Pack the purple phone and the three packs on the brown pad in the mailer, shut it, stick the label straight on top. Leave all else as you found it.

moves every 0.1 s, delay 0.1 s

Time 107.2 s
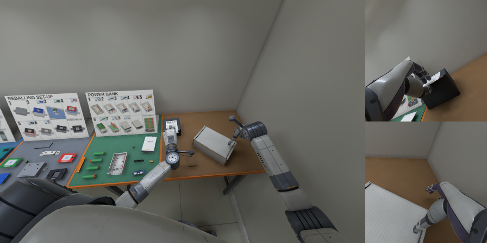C547 R574644359475596511561507579096t515487623i524605625m506606625r490540566l478539560e591615255 L482649374489562578509579439008t515464625i524441626m506443626r490460566l479461560e431634262

Lt500494500i500506500m500506500
Lt500497499i500506500m500501499
Lt500493497i499503498m500504497
L500502500t501485494i498506497m500508495r500500498l500499498
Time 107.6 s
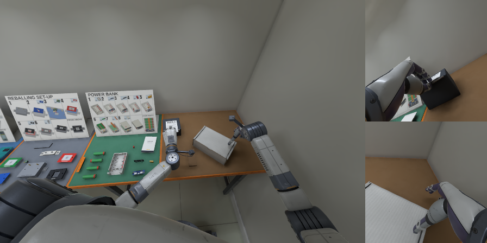C547 R574644359475596511561507579096t515487623i524605625m506606625r490540566l478539560e591615255 L482649374489561578509579439000t515461626i525445626m506445627r490460566l479461560e431634262

Lt502478491i497509495m499512494r500500497l501500497
Lt502479491i497511496m499513494r500500497l501500497
Lr500500497l501500497
Lt502481492r500500497
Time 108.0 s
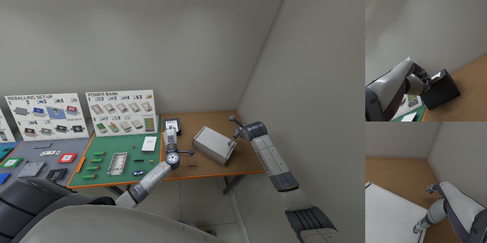C547 R574644359475596511561507579096t515487623i524605625m506606625r490540566l478539560e591615255 L482649374489561578509579440000t515457624i524445625m507445626r490460563l479461557e430634262

L500502499499500500500m498513493r500500497l500500498
Lr500500497l500500498
Ll500500498
L500500500r500499497l500499498
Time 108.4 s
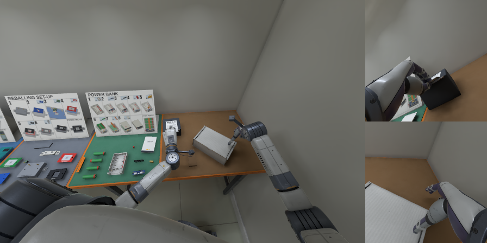C547 R574644359475596511561507579096t515487623i524605625m506606625r490540566l478539560e591615255 L482649374489561578509579439000t516457624i524446626m508445626r490460560l479461554e430634262

L500492502
L499483505
L499476507r500499499l500499499
L499472508
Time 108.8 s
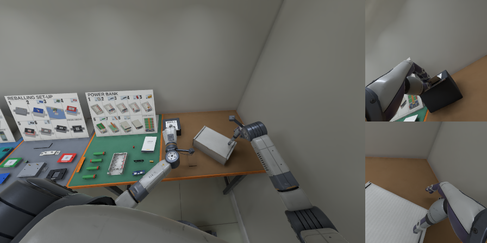C547 R574644359475596511561507579096t515487623i524605625m506606625r490540566l478539560e591615255 L482644376489562578509579439000t515457624i523447625m508447625r490459557l479460552e431633263

L499470509
L499467510r499499499l500499499e500498513
L501463511500501500500
L508465507501503500500
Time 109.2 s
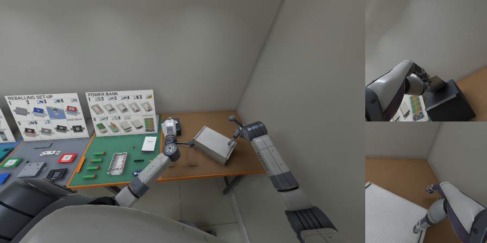C547 R574644359475596511561507579096t515487623i524605625m506606625r490540566l478539560e591615255 L481633379489562578509579439000t515457624i523446625m508447625r490459556l478459551e431633266

L521477496501508500500
L535489485502513500500
L543498479502516500500e496500497
L546501477502517500500e497500498
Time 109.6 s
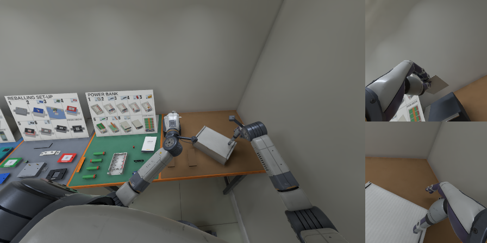C547 R574644359475596511561507579096t515487623i524605625m506606625r490540566l478539560e591615255 L490623378497561579502579439000t515457624i523446625m508447625r490458556l478458551e432633269

L547502478502518499500e498500500
L547503478503518499500e501500501
L547503479503518499500e502500504
L548504480502518499500e504499506
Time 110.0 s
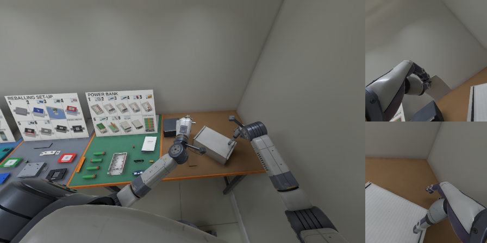C547 R574644359475596511561507579096t515487623i524605625m506606625r490540566l478539560e591615255 L510623369517558580488582443000t515457624i523446625m508447625r490458556l478458551e432633269

L548505483502518499500
L548506484502518499500t503482492m497512493r500499500
L546506484502518499500
L543505485502517499500
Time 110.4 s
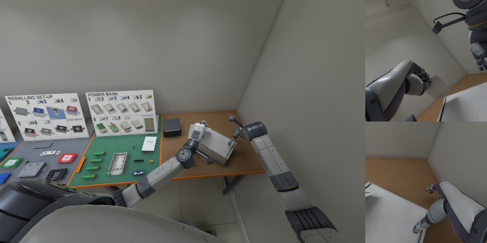C547 R574644359475596511561507579096t515487623i524605625m506606625r490540566l478539560e591615255 L530625361538555575475583451000t515457624i523446625m508447625r490458556l478458551e435633272

L533504489501513499500e508499512
L523503493500509499500m499511495e506499510
L511501497
L503501499500502500500
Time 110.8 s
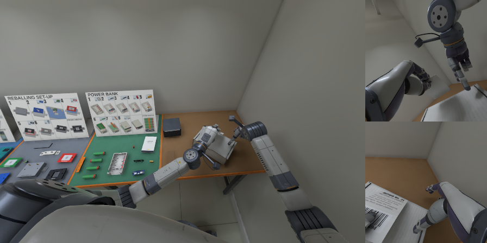C547 R574644359475596511561507579096t515487623i524605625m506606625r490540566l478539560e591615255 L546627355552553567467585458000t515457624i523446625m507447625r490457556l478458550e439632276

hold
L499500500
hold
L501504500e498499503
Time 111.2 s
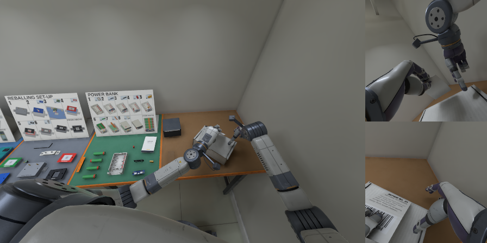C547 R574643359475596511561507579096t515487623i524605625m506606625r490540566l478539560e591615255 L546627355553553566467585458000t515457624i523446625m507447626r490457556l478458550e439632276

L501511500501501501500e496497507
L501514501e497498505
L500514501
L498514497
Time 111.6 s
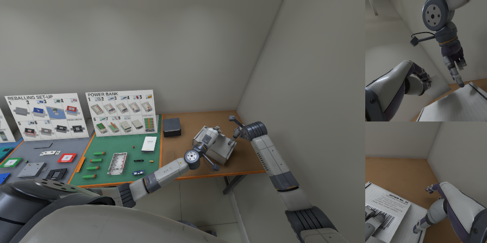C547 R574644359475596511561507579096t515487623i524605625m506606625r490540566l478539560e591615255 L546631355553553566466585459000t515457624i523446625m507447626r490457556l478458550e438632277

L495516493
L493518491t503482493m498512494
L492519491
L493520492
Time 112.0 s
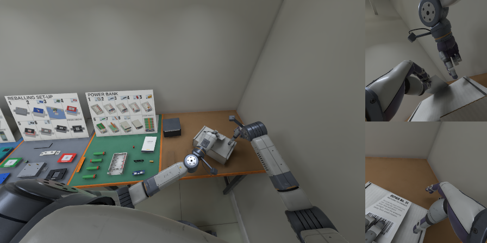C547 R574644359475596511561507579096t515487623i524605625m506606625r490540566l478539560e591615255 L544638353553553566466585459000t515457624i523446625m505448626r490457556l478458550e436633273

L495518494m501509495
L498513496
hold
Lm499511494
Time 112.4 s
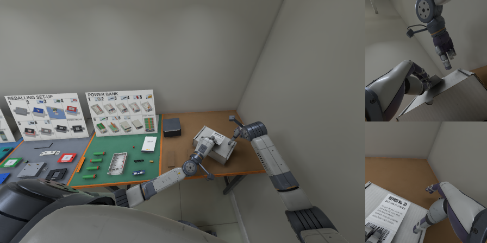C547 R574644359475596511561507579096t515487623i524605625m506606625r490540566l478539560e591615255 L542644350553553566466585459000t516457624i523446625m507447626r490457556l478458550e434632273

L500500500
hold
L499500500500501500500
L496502499500503500500
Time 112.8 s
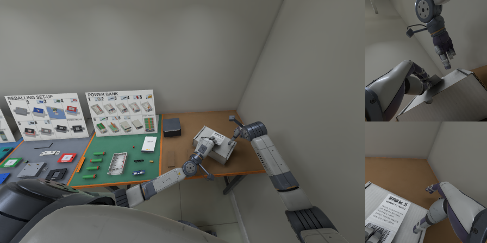C547 R574644359475596511561507579096t515487623i524605625m506606625r490540566l478539560e591615255 L542644350553553566466585459000t516457624i523446626m507448626r490457556l478458550e434632273

L494504498500503500500
L495508498500502500500
L497509498
Lt501483492
